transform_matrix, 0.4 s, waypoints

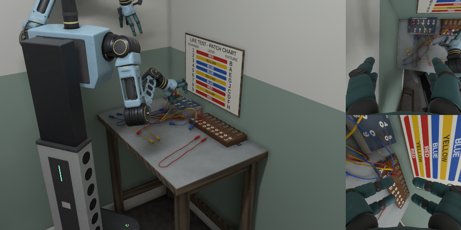R 423 -362 177, 56 -59 -58, 28 -52 80, 30, tips 19 -23 109, 19 23 109, -19 23 109, -19 -23 109. L 445 -61 500, 29 2 -96, -51 -84 -17, 112, tips 19 66 131, 19 -66 131, -19 -66 131, -19 66 131. Base. Camera -1132 -926 853, 84 34 -43, 37 -93 -2
right matrix: 0.780 0.278 0.560 0.423 0.612 -0.524 -0.592 -0.362 0.129 0.805 -0.579 0.177; gripper: 0.030; thumb: 0.019 -0.023 0.109; index: 0.019 0.023 0.109; middle: -0.019 0.023 0.109; ring: -0.019 -0.023 0.109
left matrix: 0.808 -0.515 0.286 0.445 -0.541 -0.841 0.016 -0.061 0.233 -0.168 -0.958 0.500; gripper: 0.112; thumb: 0.019 0.066 0.131; index: 0.019 -0.066 0.131; middle: -0.019 -0.066 0.131; ring: -0.019 0.066 0.131
base: 0.000 0.000 0.000

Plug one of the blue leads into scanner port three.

right matrix: 0.868 -0.204 0.452 0.419 -0.046 -0.941 -0.336 -0.407 0.494 0.270 -0.826 0.127
left matrix: 0.815 -0.510 0.275 0.445 -0.534 -0.845 0.016 -0.061 0.224 -0.160 -0.961 0.500
